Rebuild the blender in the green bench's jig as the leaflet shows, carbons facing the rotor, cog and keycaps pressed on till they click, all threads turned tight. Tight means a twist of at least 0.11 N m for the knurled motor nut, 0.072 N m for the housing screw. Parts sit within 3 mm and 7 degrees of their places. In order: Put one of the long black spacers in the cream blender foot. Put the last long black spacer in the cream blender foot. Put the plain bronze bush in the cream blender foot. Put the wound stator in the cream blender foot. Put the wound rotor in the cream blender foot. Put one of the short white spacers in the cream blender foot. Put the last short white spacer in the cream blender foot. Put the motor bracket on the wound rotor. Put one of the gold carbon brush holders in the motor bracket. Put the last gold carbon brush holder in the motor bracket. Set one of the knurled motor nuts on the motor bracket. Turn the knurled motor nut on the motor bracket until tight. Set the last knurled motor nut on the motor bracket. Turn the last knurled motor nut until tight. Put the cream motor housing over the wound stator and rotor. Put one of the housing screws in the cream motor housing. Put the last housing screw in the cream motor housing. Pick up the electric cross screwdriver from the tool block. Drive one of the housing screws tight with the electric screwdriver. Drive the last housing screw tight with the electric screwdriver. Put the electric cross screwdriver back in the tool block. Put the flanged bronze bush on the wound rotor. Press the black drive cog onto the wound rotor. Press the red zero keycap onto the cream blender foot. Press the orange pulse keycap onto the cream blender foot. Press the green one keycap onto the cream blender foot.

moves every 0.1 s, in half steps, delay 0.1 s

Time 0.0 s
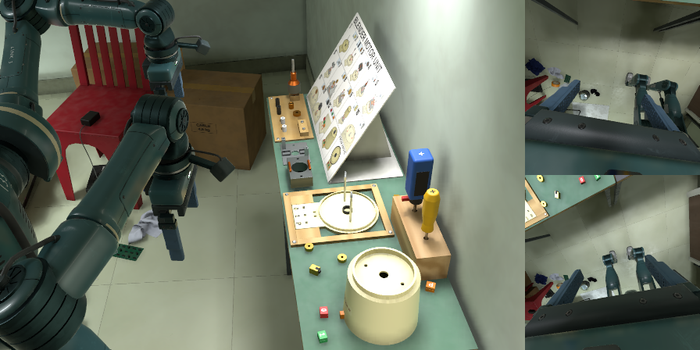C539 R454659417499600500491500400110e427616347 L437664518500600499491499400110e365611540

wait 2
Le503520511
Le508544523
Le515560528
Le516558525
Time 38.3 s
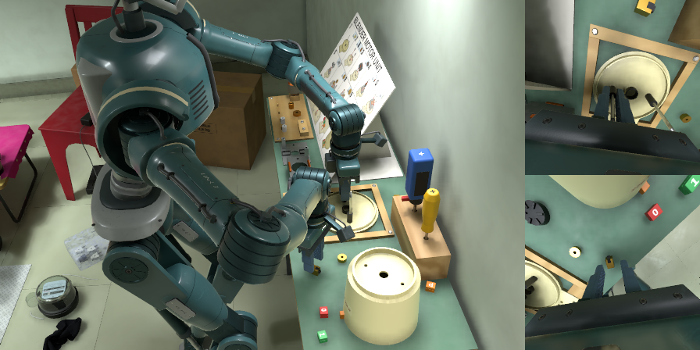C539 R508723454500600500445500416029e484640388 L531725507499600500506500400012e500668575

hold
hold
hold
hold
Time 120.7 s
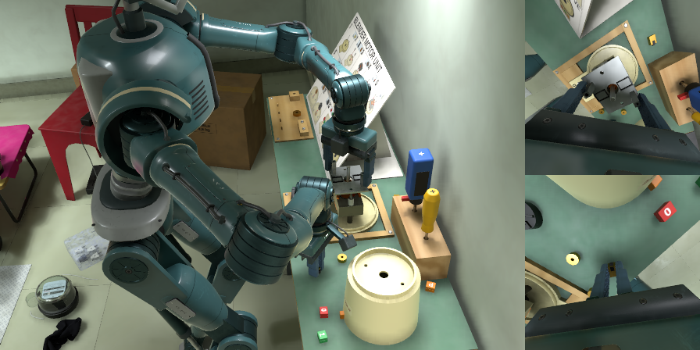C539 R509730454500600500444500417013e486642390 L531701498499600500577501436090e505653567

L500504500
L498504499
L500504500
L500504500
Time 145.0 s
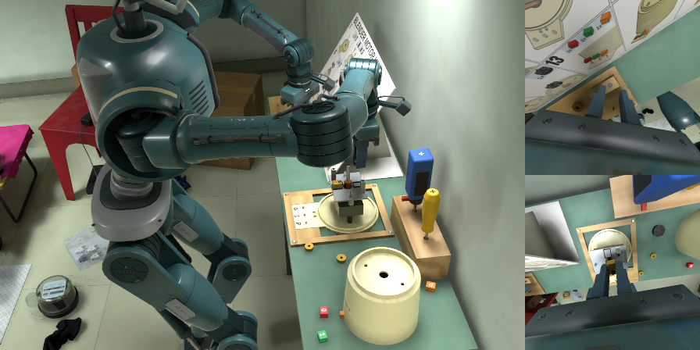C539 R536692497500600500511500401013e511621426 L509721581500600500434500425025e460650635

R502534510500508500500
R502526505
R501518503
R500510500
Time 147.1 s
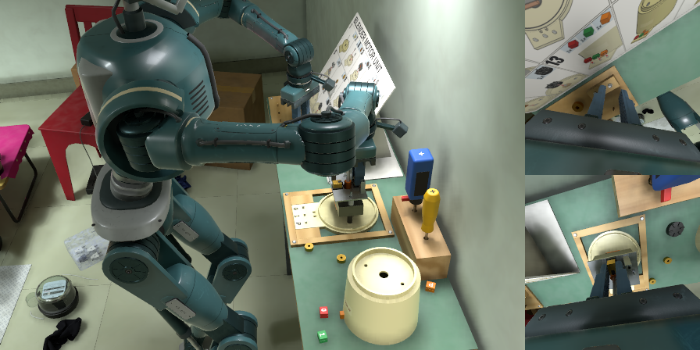C539 R536707499500600501507501400013e513629430 L509721581500600500434500425025e460650635

R500504500
R499502502
R499502502
R501502503
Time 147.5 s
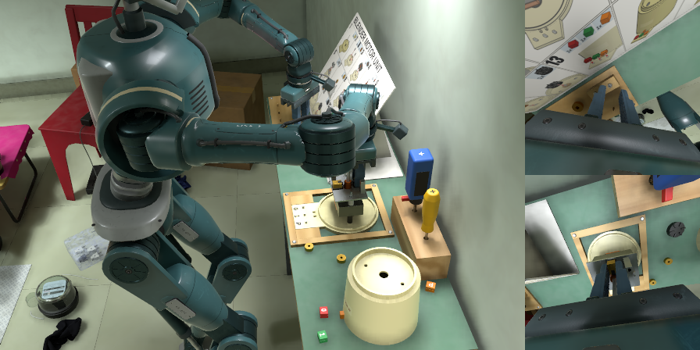C539 R536707499500600501507501400013e513630430 L509721581500600500434500425025e460650635

R499502502
hold
R498500499
R501502498
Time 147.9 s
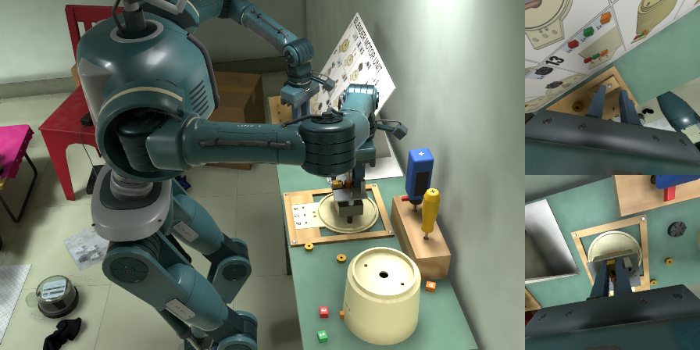C539 R536708499500600501507501400013e513630430 L509721581500600500434500425025e460650635

hold
hold
hold
R500500500499500502510
R500500500499500502505
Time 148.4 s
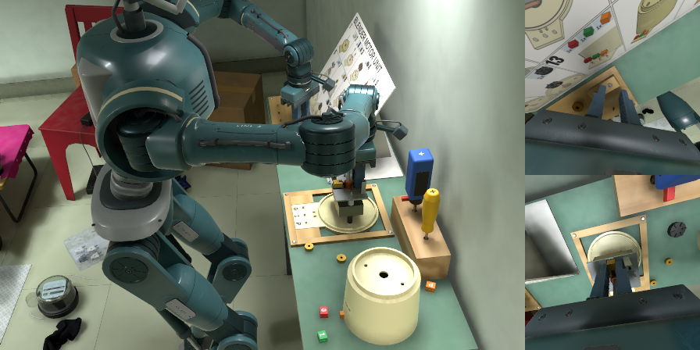C539 R536708499500600501507501400013e513630430 L509721581500600500434500425025e460650635

hold
hold
R500494500
R500480500
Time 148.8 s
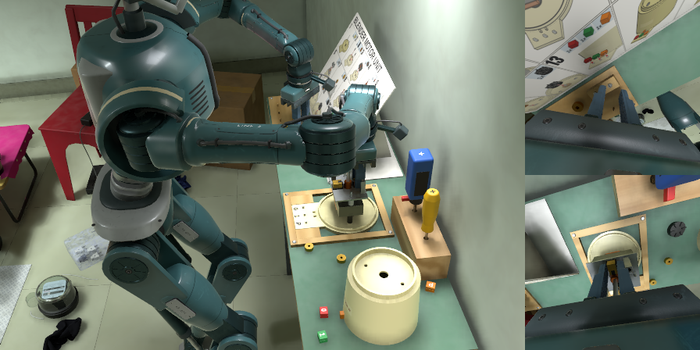C539 R536708499499600501507501400018e513630430 L509721581500600500434500425025e460650635

R498460499
R498438499501502498500e493462492
R497430494500510500500
R496434486500522500500
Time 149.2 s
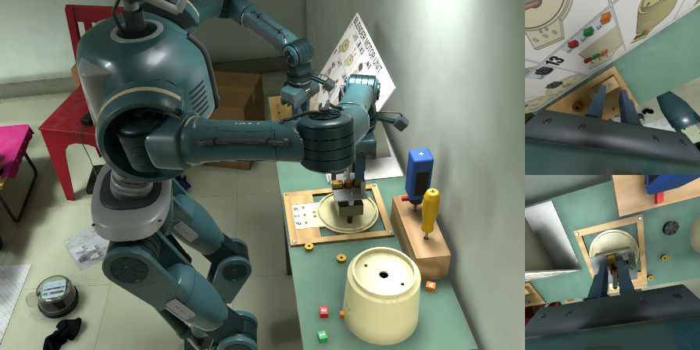C539 R536698499500600501506501400018e512623428 L509721581500600500434500425025e460650635

R491454475500536500518
R487476466500548500500
R485498456500558500500
R484518453500566500500
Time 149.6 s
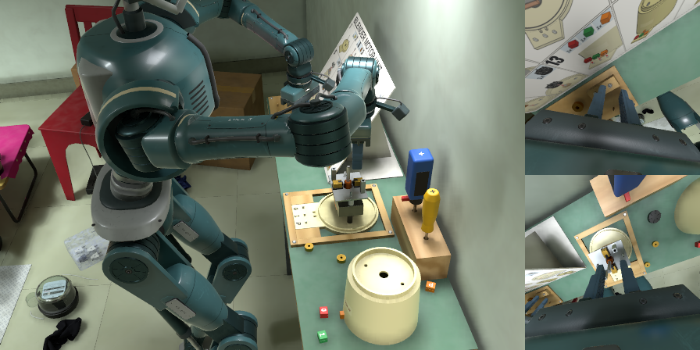C539 R534690494500600501483501401032e510620424 L509721581500600500434500425025e460650635

R483536450500570500500e481502458
R482550449499570502500
R482558449500570500500
R482562449500570500500
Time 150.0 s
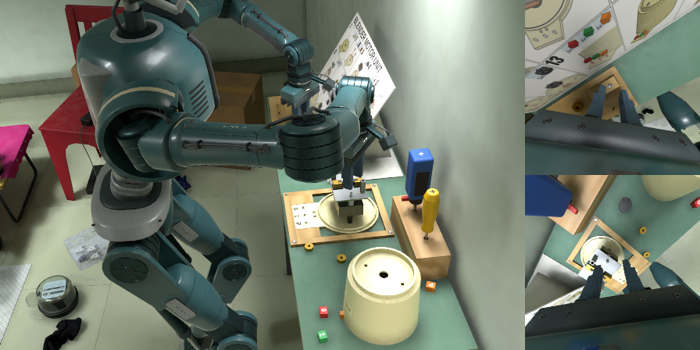C539 R531697484500600500438500421036e506621415 L509721581500600500434500425025e460650635

R482564449500570500500
R483562450500570500500
R482562449500570500500
R481560451500568500500e479522466
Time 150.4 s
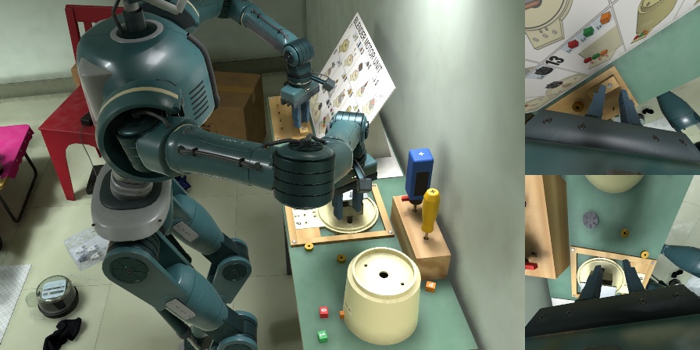C539 R527710473500600500408500461036e503627407 L509721581500600500434500425025e460650635

R485554456500562500500
R487546464500552500500
R488536471500540500500
R491522482500526500500
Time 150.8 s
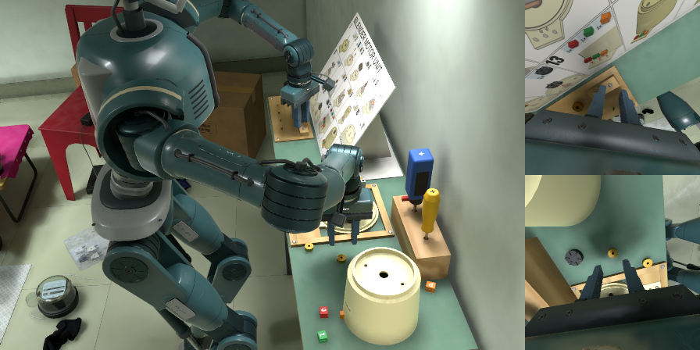C539 R524721464500600500400500505036e499632401 L509721581500600500434500425025e460650635

R495514488500516500500
R499508493500508500500
R500504496500504500500
hold
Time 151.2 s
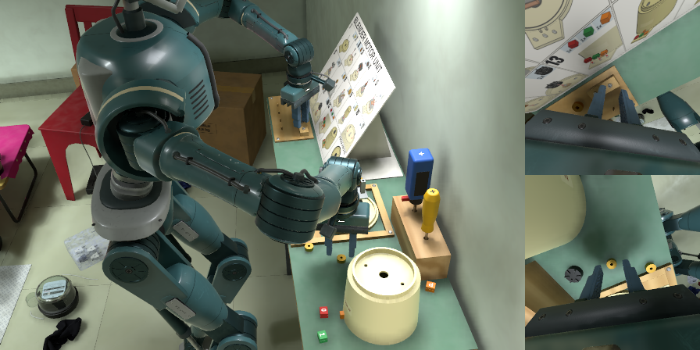C539 R522725461500600500402500519036e497634400 L509721581500600500434500425025e460650635

hold
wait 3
R501510503
R503520504
R503524504
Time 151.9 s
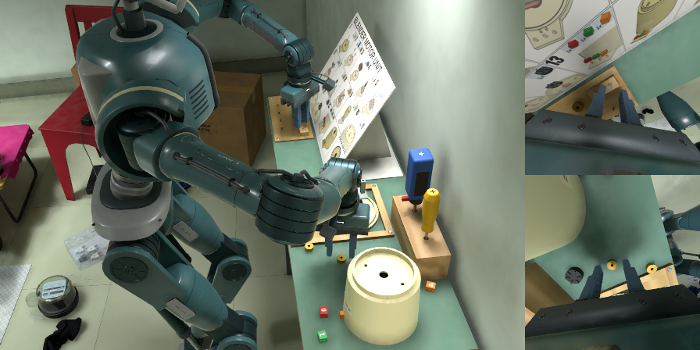C539 R523725461500600500402500520036e497634400 L509721581500600500434500425025e460650635

R501520503
R502514501
R500510500
hold
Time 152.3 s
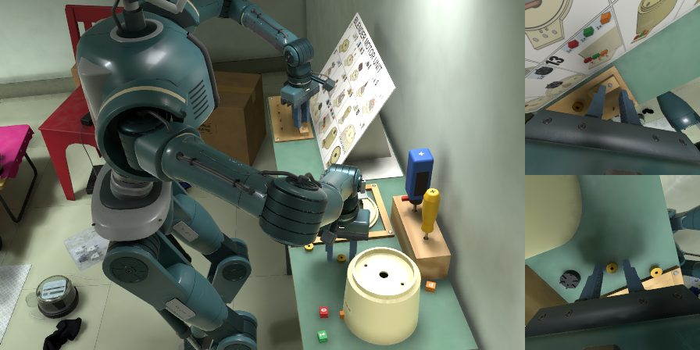C539 R523730462500600500402500520036e499637401 L509721581500600500434500425025e460650635

R500502500
hold
R500500500500500500464
hold
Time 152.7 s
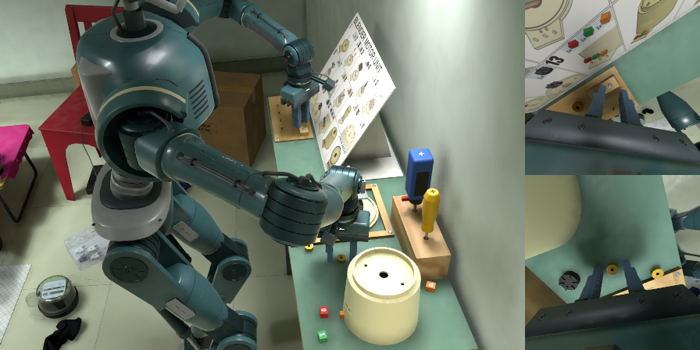C539 R523730462500600500402500520035e499637401 L509721581500600500434500425025e460650635

hold
hold
hold
hold
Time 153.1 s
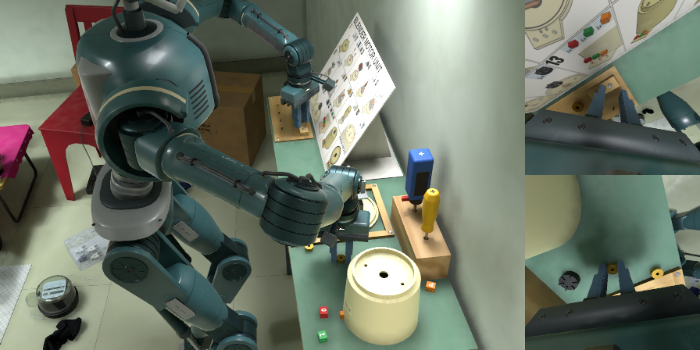C539 R523730462500600500402500520018e499637401 L509721581500600500434500425025e460650635

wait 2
R503490504
R503478511
R507460522500502500500
R508446532e510470512
R512432542e516464522
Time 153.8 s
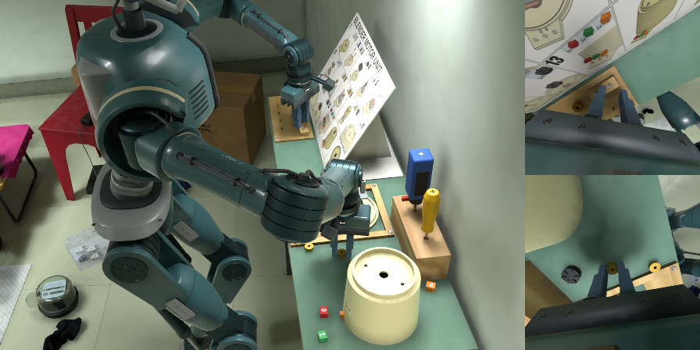C539 R524724465500600500402500521018e500633403 L509721581500600500434500425025e460650635

R515422549500502500500e517462527
R517416554e518460530
R515420553500502500500e518462534
R516430551500502500500
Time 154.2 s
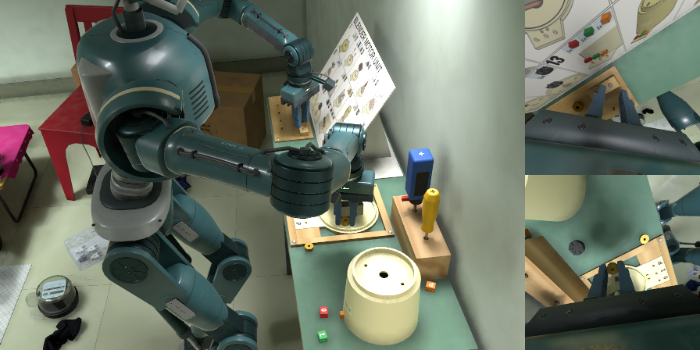C539 R526710473500600500402500521018e503627407 L509721581500600500434500425025e460650635

R513446548500502500500
R513472543
R512494538
R509506530500502500500
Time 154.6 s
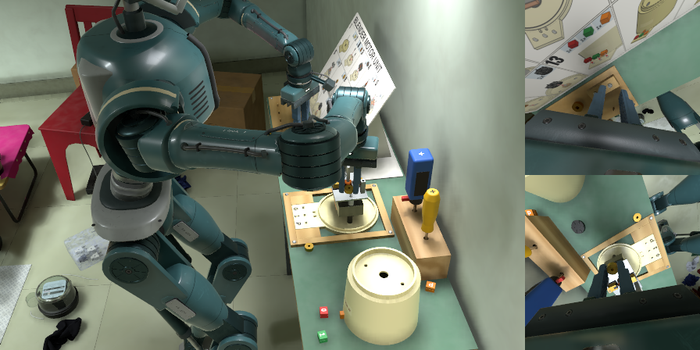C539 R529699483500600500403500523018e506622415 L509721581500600500434500425025e460650635

R507510522
R504508514
R502506508
R503502504
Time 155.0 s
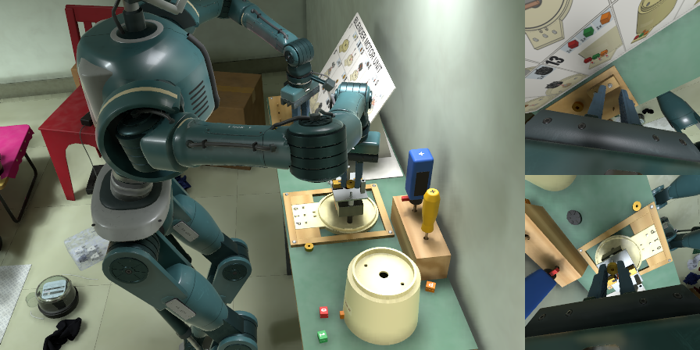C539 R531701488500600500403500523018e509623420 L509721581500600500434500425025e460650635

hold
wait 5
R500502500
R500506500
R500508500502500501500
